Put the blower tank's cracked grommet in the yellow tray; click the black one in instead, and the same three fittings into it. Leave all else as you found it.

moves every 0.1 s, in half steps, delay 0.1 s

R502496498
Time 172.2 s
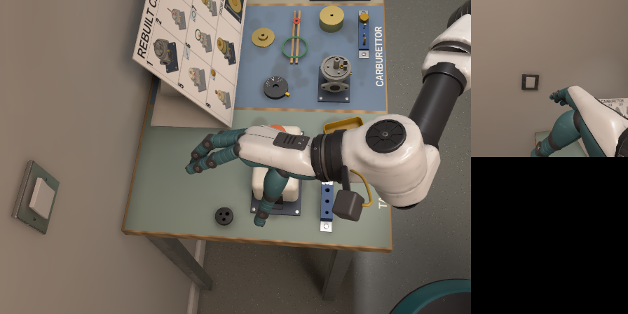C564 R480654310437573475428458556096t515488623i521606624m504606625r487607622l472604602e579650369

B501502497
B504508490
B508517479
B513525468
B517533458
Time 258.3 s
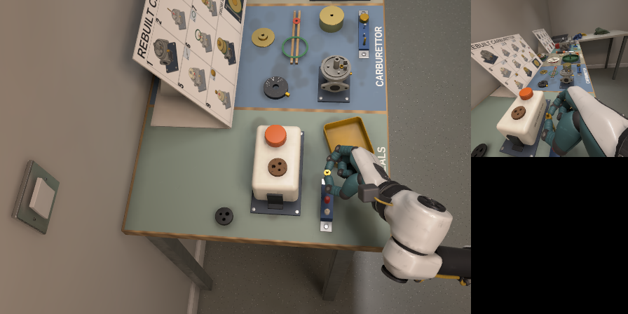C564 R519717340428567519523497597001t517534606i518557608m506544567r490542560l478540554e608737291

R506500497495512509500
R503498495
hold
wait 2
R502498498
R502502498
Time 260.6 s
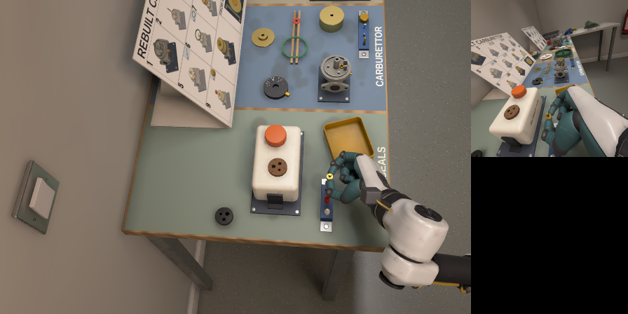C564 R520723340427565522528500596001t517534606i518557608m506544567r490542560l478540554e611740289

hold
R501500496
hold
hold
Rt500501500m500500501
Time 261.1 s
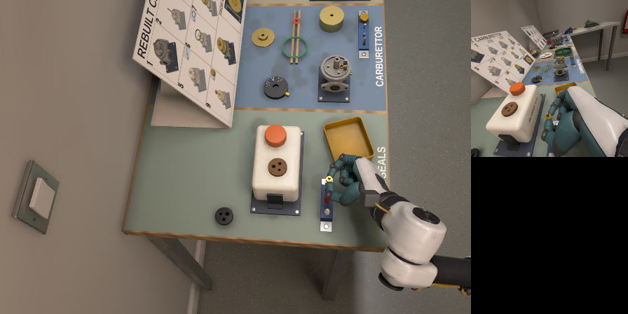C564 R519725340427564522528500596001t517534606i518557608m506544567r490542560l478540554e612740288

Ri500499500m500500501
Rt500499500i500501500m500500499
Rt500497500i500503500m500500499
Rt500495500i499505499
Rt500494500i499507500m500500503r500500502l500500502
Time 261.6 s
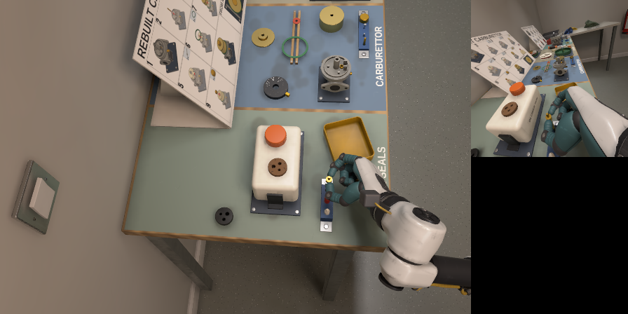C564 R519725340427564522528500596006t517531607i518560608m506543567r490542560l478540554e611740288

Rt500497500i499505500m500500505r500498503
Rm500500506r500498503
Rt500501500r500499503l500500502
R502488498
R502478498m500500501r500500502l500500502
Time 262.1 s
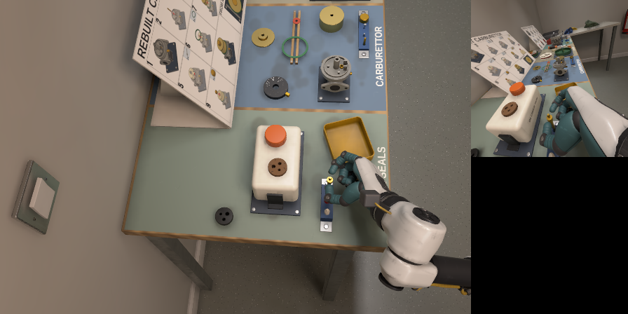C564 R519724340427564522528500596011t517529607i517565608m506543573r490540564l478540558e611740288

R502468498r500500502
R500466498l501499502
R500464498l501499501
R502468498
R502478498
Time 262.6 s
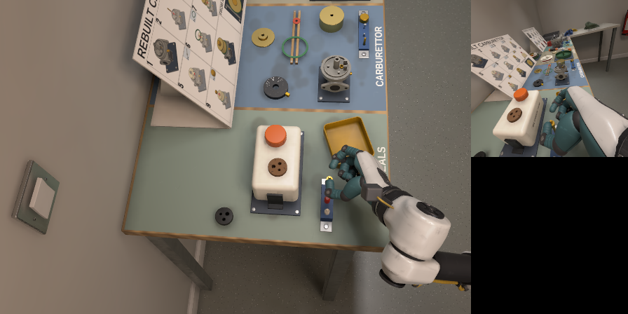C564 R519717340427564522528500596010t517529607i517565608m506543574r490540566l479539560e608738291

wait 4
Rt501499501i500501502
Rt501493508i498509510
Rt501479517i497524517
Rt498467515i498532512
Rt498469507i500525504
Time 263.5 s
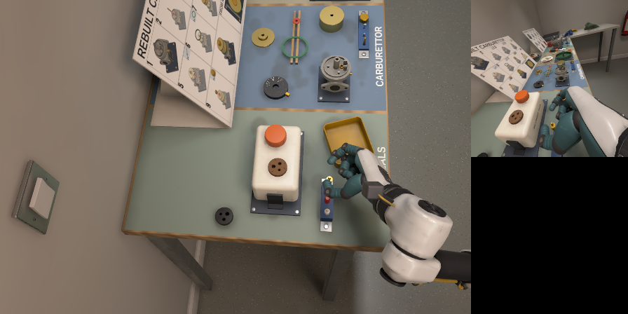C564 R519716340427564522528500596035t518514621i514584624m506543574r490540566l479539560e607738291

Rt497482500i501515499
Rt499492498
Rt499497499
hold
hold
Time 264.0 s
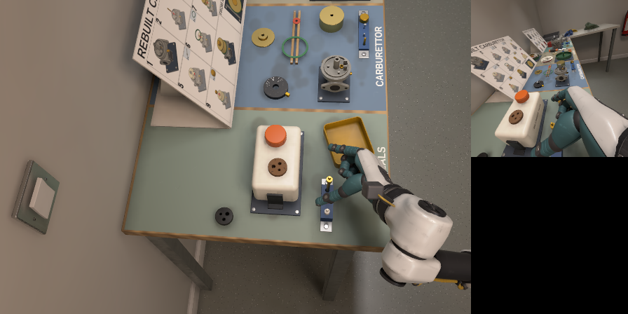C564 R519716340427564522528500596070t515488623i515604624m506543574r490540566l479539560e607738291

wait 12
R492482499499502496500t500516501i500488501
R480472503499504492500
R459476508496506486500t500514500i500488500
R441486513493508481500t500512500i500490500
R433490514493508477500t500513500i500489500
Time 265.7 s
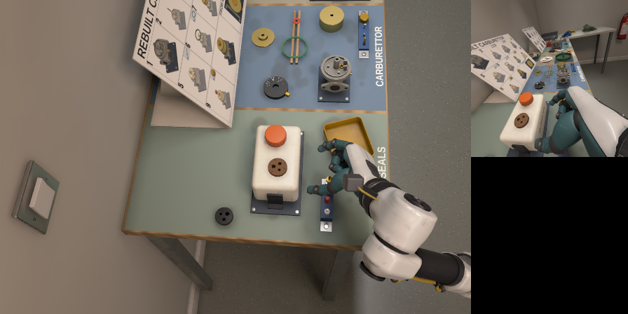C564 R512713342434572522532500595044t515507624i515588626m506543574r490540566l479539560e589734285

R435490513493508477500t500507500i500489500
R447490512493508481500t500504500i500496500
R463492507496506486500t500499500
R480494503t501513498i501487498m500500499r500501499l500500499
Rt500502500i500498500m500500501r500501500l500500501
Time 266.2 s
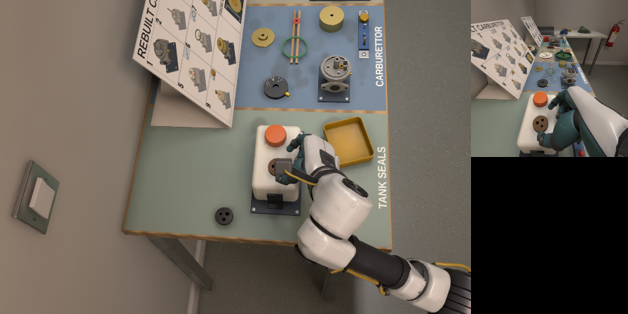C564 R499712345447582521537500593027t515517624i515576625m506543574r490540566l479539559e571722279

Rt501514498i501486498m500500499r500500499l500500499
Rt499495501i499505501m500500501r499500500l500500501
R500498498
R494508501r500500501
R488518502t500497500i500503500
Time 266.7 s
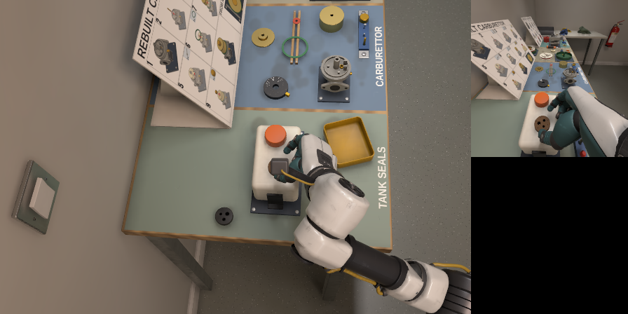C564 R499713346447582522537500593027t515517624i515576626m506543574r490540566l479539560e571722279

R488522502
R494518501
R498512500500500500500
R500508498l500500499
hold
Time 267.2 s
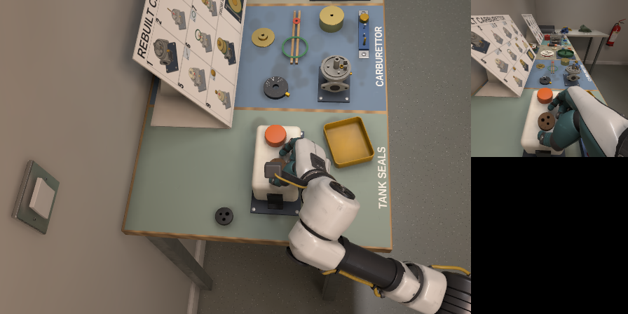C564 R497718347447582521537500593028t515517624i515577626m506543574r490540566l479539560e571723279

hold
hold
Rt500505500i500494500
R502498498
Ri500494500
Rt499504500i500494499
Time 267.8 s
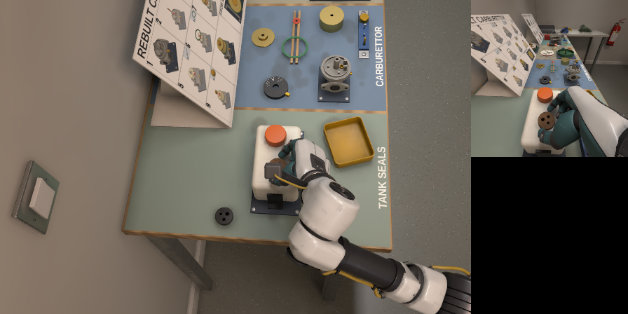C564 R497718346447582521537500593021t516521624i515572626m506543574r490540566l478539559e571723279

Ri500493499
Rt499500500i500497500
Rt501520495i503478494m500500498r500500498l501500499
Rt503540484i506460482m500500497r500500497l501500497
Rt506551472i509450469m500500497r500500497
Rt505546474i508454470m500500497r500500497l501500497
Rm500500497r500500497
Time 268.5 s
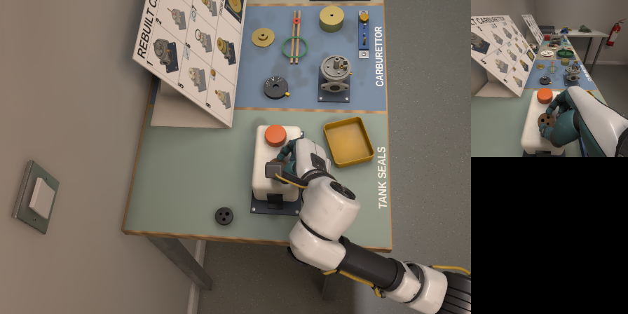C564 R497718346447582522537499593010t517530623i517565625m507543571r490540563l479539556e571723279

R502500498m500500497r500500497l500500498
R502496498m500500497r500500497l500500498
R502492498
R502488498t505544473m500500497r500501497l500501498
R502484498t504539479i507458476m500500497l500501498
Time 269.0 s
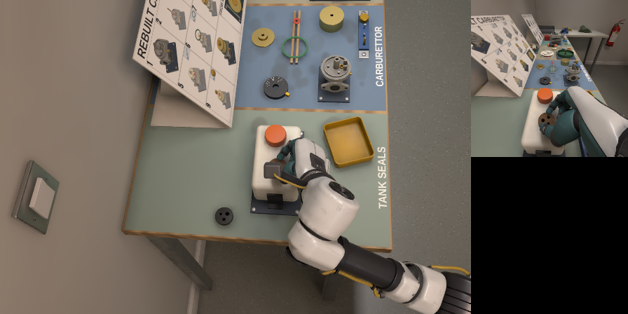C564 R496717346447582521537499593009t517530623i516566625m507543566r491540559l479539553e571723279

R502480498t503533485i506464482m500500497r500501497l500501498
R504476497t503532485i506465483m500501498
R503472495t504536482i507461479r499501499l500501499
R503480495m500501499
R502486498t503530487i506468485m500501498r499501499l500501499
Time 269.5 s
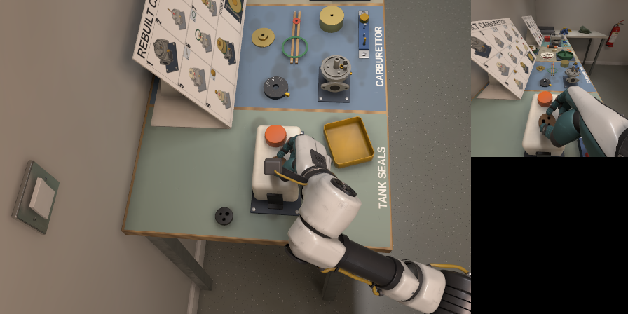C564 R497713346447582522537500593010t516530623i516565625m507544563r490541556l478541551e570721279

Rt502522492i503475490r500501499l500501499
Rt502520493i503478492r500502499
R502496498
hold
R504492497
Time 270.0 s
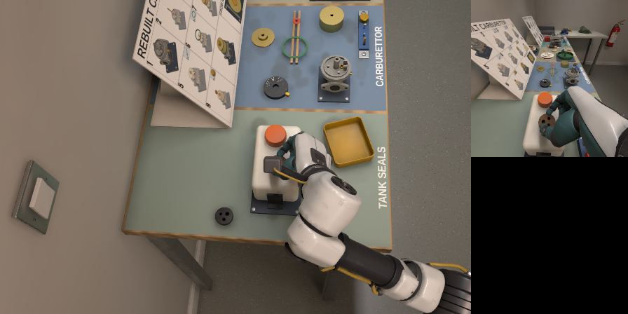C564 R497713347447582521537500593011t516528624i515564625m507545561r490543555l478542550e569721279

R512482502500502500500
R526470510500504500500m500500501r500500501l500500501
R552478525500510500500
R578492537500516500500
R591502545500518500500
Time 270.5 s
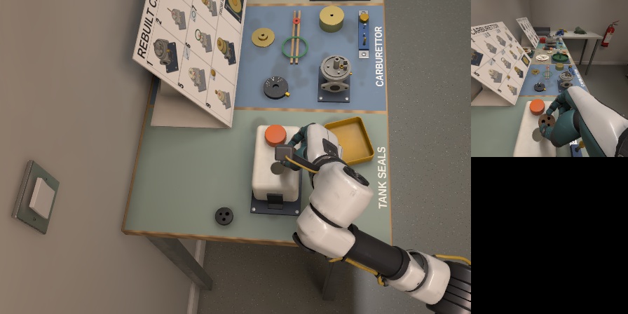C564 R507709352449582525543500590011t516528624i515564625m507545562r490543556l478542551e574721285

R596504547500518500500
R593510545500518500500
R589518544500518500500
R576540535500516500500
R558558526500512500500
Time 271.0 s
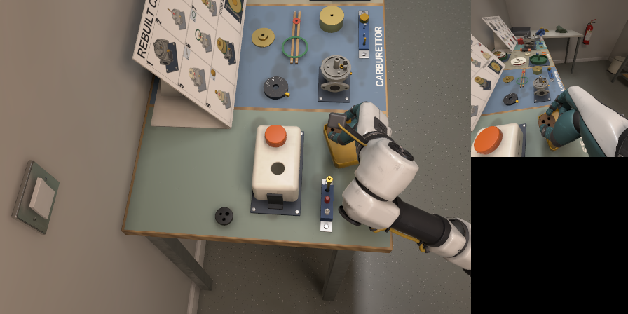C564 R530715364453582533557500582011t516528624i515564625m507545562r490543556l478542551e596725299

R534562513
R515550506
R504528499
hold
R501496496500502500500
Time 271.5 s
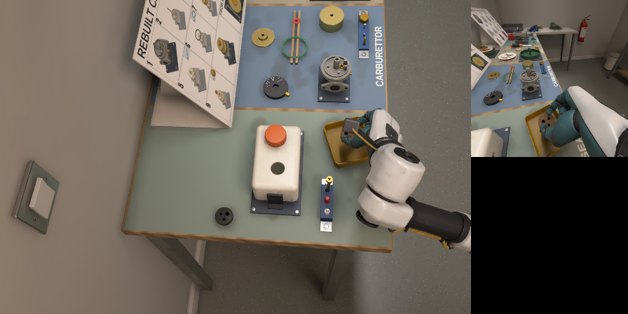C564 R534726367454582534559500581011t516528624i515564625m507545562r490543556l478542551e605728300

hold
R502496498
R502500500
R502512500
R502526498
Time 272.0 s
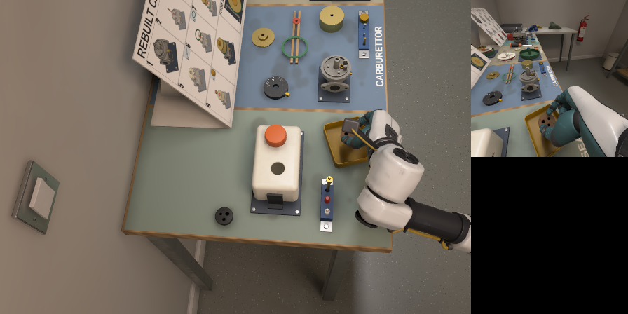C564 R535727367454582534560500580011t516528624i515564625m507545562r490543556l478542551e605729300

R502534498
R502530498
R502520498
R502510498
R502504498
